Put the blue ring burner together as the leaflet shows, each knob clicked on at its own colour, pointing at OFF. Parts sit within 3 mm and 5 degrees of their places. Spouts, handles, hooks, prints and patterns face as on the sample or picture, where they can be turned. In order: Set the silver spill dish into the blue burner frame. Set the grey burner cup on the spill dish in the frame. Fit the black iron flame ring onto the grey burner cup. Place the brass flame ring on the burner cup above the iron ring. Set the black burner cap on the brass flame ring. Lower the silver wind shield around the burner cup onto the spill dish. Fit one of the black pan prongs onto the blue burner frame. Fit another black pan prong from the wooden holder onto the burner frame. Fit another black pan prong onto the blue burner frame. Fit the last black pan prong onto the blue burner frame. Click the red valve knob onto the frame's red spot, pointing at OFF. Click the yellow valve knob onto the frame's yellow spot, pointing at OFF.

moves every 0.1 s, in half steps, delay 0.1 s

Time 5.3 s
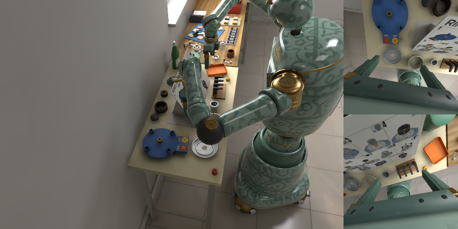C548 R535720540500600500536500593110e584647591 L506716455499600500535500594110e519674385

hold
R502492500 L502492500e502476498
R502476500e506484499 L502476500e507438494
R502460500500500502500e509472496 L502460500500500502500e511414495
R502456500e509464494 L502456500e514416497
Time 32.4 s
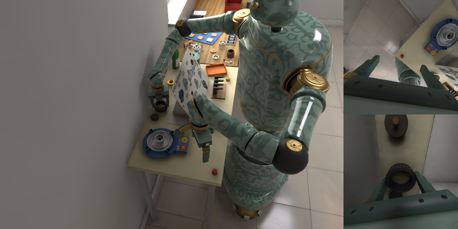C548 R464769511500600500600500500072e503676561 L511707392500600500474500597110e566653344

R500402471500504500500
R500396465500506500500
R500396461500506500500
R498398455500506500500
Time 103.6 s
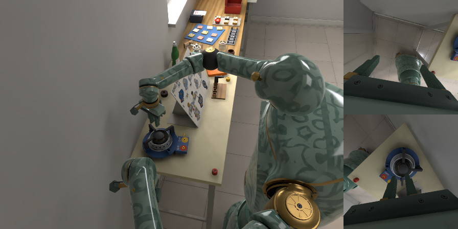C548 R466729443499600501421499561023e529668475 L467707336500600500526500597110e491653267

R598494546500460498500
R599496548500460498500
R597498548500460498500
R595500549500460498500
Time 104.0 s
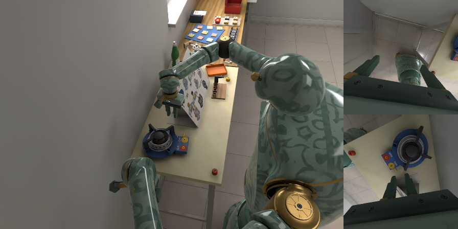C548 R486727453499600500407499536023e546665490 L467707336500600500526500597110e491653267

R591502552500462498500
R589500558500462498500
R586500565500460498500
R583500568500462498500
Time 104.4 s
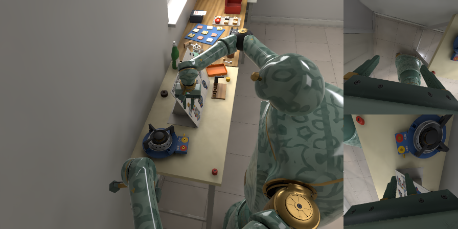C548 R505727464499600500400499509023e566663500 L467707336500600500526500597110e491653267

R578502573500462498500
R571500579502460500500
R566500584502460500500
R560500587500462500500
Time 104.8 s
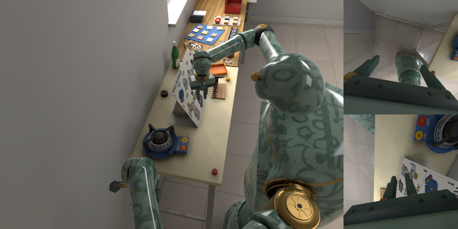C548 R522727482500600500403500477023e592661503 L467707336500600500526500597110e491653267

R555500590500462500500
R547500592502462500500
R542500595502462500500
R536498597502462500500
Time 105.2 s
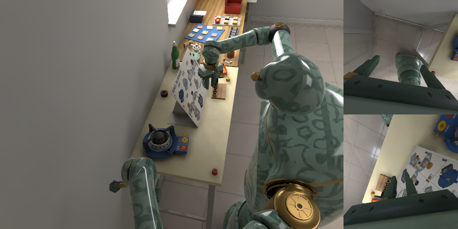C548 R532727499499600500411499454023e603661502 L467707336500600500526500597110e491653267

R530498600500460500500
R526502601500460500500
R524506601502462500500
R522510602502462500500
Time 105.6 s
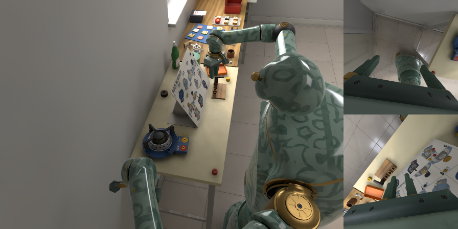C548 R539728520500600499428499431023e608660501 L467707336500600500526500597110e491652267

R522518600502460500500
R522526598502460500500
R520540592502462502500
R519554584500462502500
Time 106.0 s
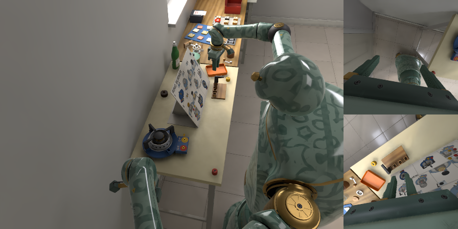C548 R544733544500600499452499412023e602661502 L467707336500600500526500597110e491652267

R517570566502462500500
R511578549502464500500e443520502
R504568528502472500500
R499544513502480502500
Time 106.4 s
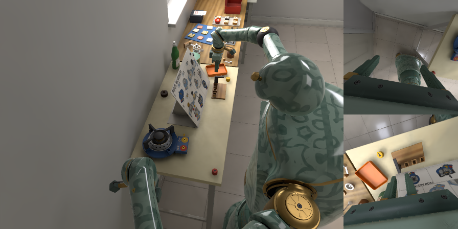C548 R547747554500600499473499404023e593665503 L467707336500600500526500597110e491653267

R500526500
hold
hold
R500500500
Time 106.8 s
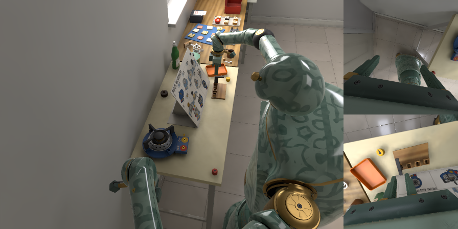C548 R547751555499600500480500402023e589667503 L467707336500600500526500597110e491652267

hold
hold
R502512500500498500500
R504528499
R504540499
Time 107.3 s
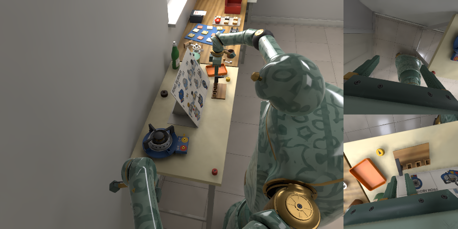C548 R547753555500600500481500402023e588667503 L467707336500600500526500597110e491652267

R502544500
R502542502
R500534500
R500518500
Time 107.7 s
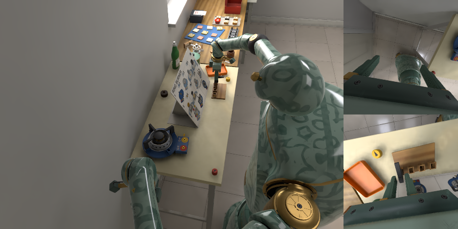C548 R547763555500600500481499402023e583673502 L467707336500600500526500597110e491653267

hold
hold
R500498500500500500478
hold
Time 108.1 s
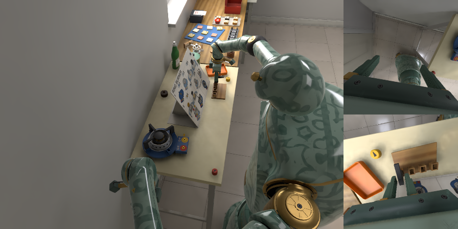C548 R548764555499600500481500402017e583674502 L467707336500600500526500597110e491652267

hold
hold
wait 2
R502484498
R502468498
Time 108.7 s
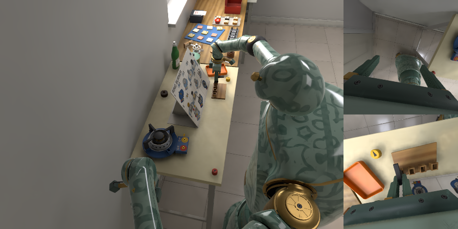C548 R547763555500600500481500402009e583673502 L467707336500600500526500597110e491653267

R500446500
R500428500
R502408498500496500500
R500402490500488500500
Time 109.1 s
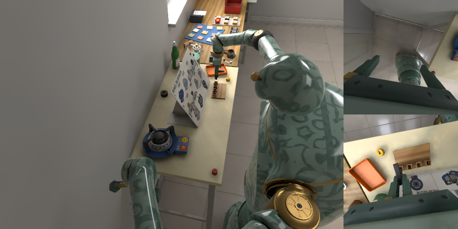C548 R547749555500600500482500402009e591666503 L467707336500600500526500597110e491652267

R491414469500476500500
R484434446500468500500
R478454427500462500500
R476468417498460500500
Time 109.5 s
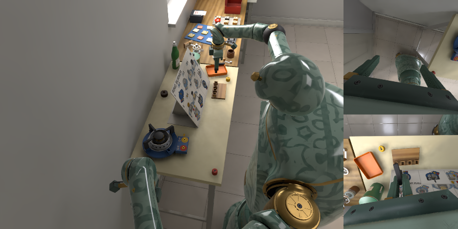C548 R544734545499600501503501400009e601661502 L467707336500600500526500597110e491652267

R473480414498460498500
R472488412498460498500
R472494412498460500500
R472496412498462500500
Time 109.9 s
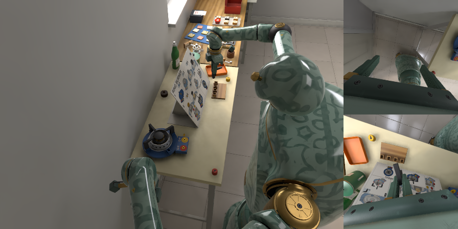C548 R538731527500600500531500405009e605661501 L467707336500600500526500597110e491652267

R472496410498462500500
R472498410498460500500
R470498412500460500500
R466500413500460500500
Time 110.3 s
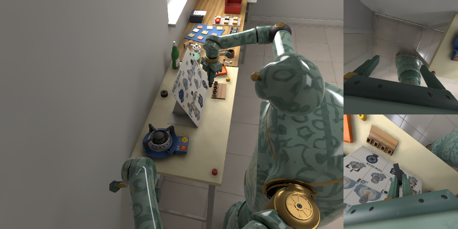C548 R532731509500600500557500418009e603661502 L467707336500600500526500597110e491652267

R465500416498462500500
R463498418498462500500
R461498418500462500500e448500507
R458498419500460500500
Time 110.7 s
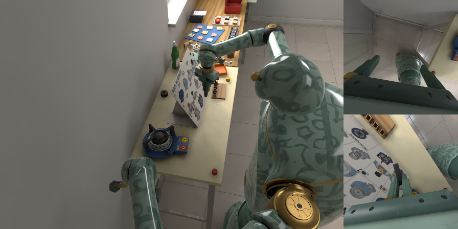C548 R524731491500600500578500437009e595662503 L467707336500600500526500597110e491652267

R456496422500462500500
R454498420498462500500
R453498424498462500500
R451498425500460500500
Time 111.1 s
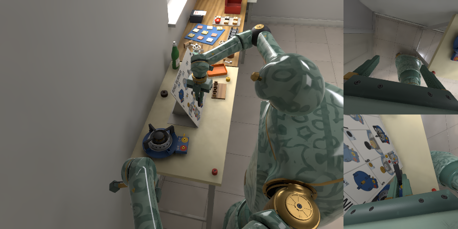C548 R514731475500600499592500462009e580662503 L467707336500600500526500597110e491652267

R447498428500462500500
R445498428500462500500e416494480
R443498429500460500500
R442498431500462500500
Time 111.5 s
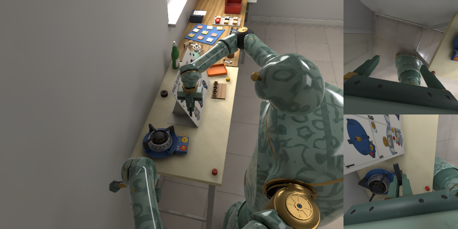C548 R502731460501600500599499490009e562661499 L467707336500600500526500597110e491652267

R442502433498462500500
R442506431498462502500
R442510433498462502500
R445518434500462502500
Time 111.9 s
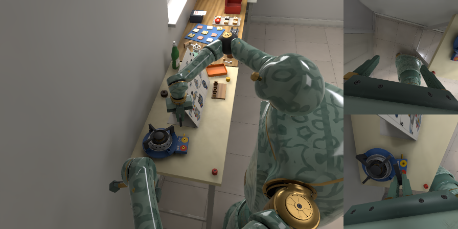C548 R491732447501600500599499514009e549662492 L467707336500600500526500597110e491652267

R447530438500460500500
R450542441500460500500
R459554454500462502500
R470564468500466502500
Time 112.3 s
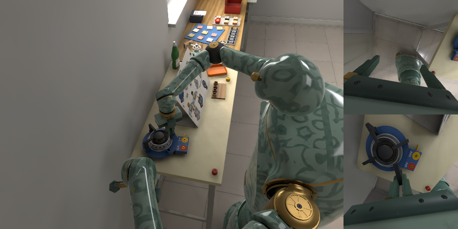C548 R479742433501600500589499545009e532666479 L467707336500600500526500597110e491652267

R484556483498474502500
R494538493498482502500
R500520500500490500500
hold
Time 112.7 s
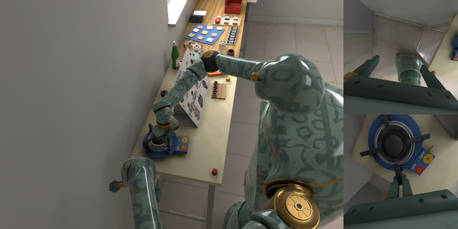C548 R477751430500600500582500557009e529671475 L467707336500600500526500597110e491652267

R502500502
hold
hold
hold
R500504502500500502500
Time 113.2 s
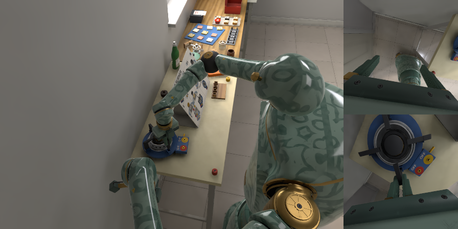C548 R477751431501600500582499558009e529671475 L467707336500600500526500597110e491653267

R501512504501500504500
R501518504
R500522502
R502524500
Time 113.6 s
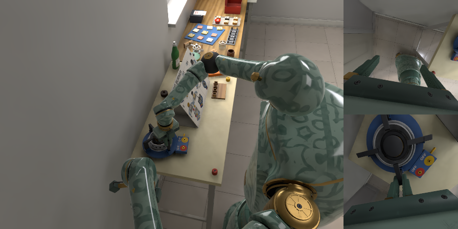C548 R477754431499600500582500558009e529673475 L467707336500600500526500597110e491653267

R502524498
R502520502500502500500
R500514502
R502508502
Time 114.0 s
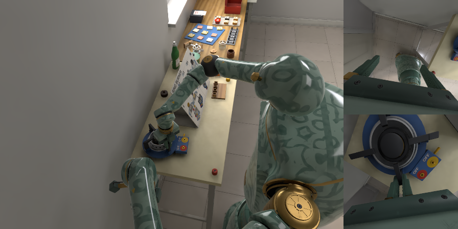C548 R477759431499600500582501557009e529676474 L467707336500600500526500597110e491653267

hold
hold
R502504500500500500513
hold
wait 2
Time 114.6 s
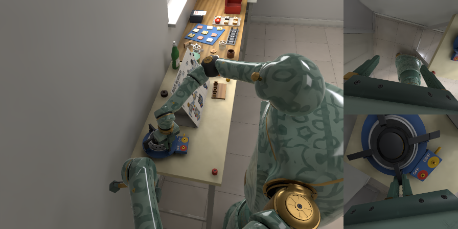C548 R477760431499600500582501557009e529676474 L467707336500600500526500597110e491653267

hold
hold
R500496500
R500484500
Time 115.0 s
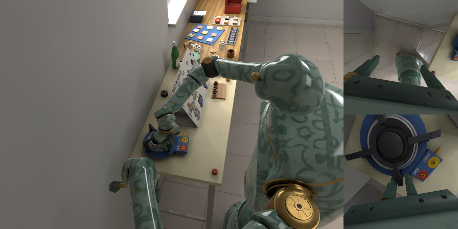C548 R477760431499600500582501557022e529677474 L467707336500600500526500597110e491653267

R502468500
R510456498500498500500
R523452491
R554462476500496500500
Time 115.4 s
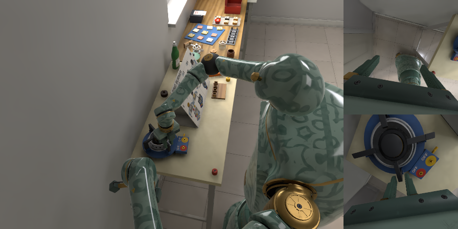C548 R478753431499600500582501558022e530672476 L467707336500600500526500597110e491652267

R584478463500492498507
R601492455500490498500
R606498452502492498516
R606500452502492498500
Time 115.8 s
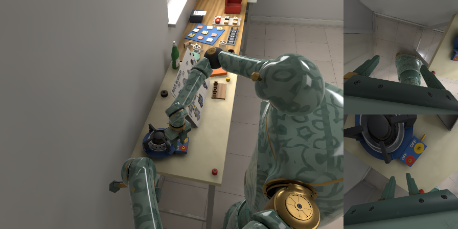C548 R492749424499600500579501562029e533670480 L467707336500600500526500597110e491653267

R606500452500492498508
R606506452500492498500
R600516453500492498500
R587542460500492498500
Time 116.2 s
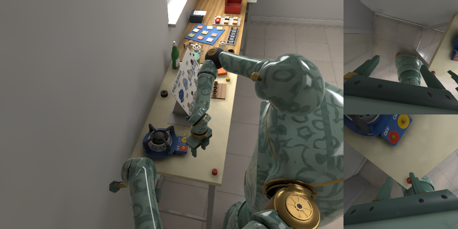C548 R514750414499600500575500566046e534672480 L467707336500600500526500597110e491653267

R565566471500492498500
R537568484500492498500
R515554493
R504528499
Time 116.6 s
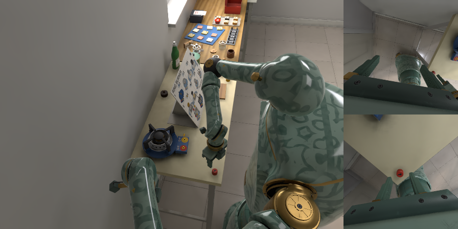C548 R528761407501600500571499570046e533682475 L467707336500600500526500597110e491653267

R502510500
hold
hold
hold
R501508494500504500500
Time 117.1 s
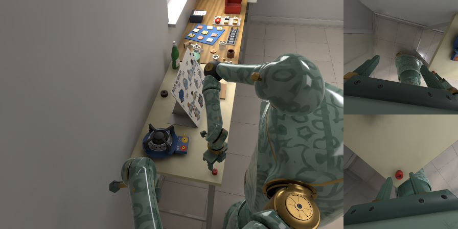C548 R529765407501600500571499571046e533684475 L467707336500600500526500597110e491652267

R502520489500506500500
R503532487500508500500e506532489
R504538489500506500500
R501536494500504502500
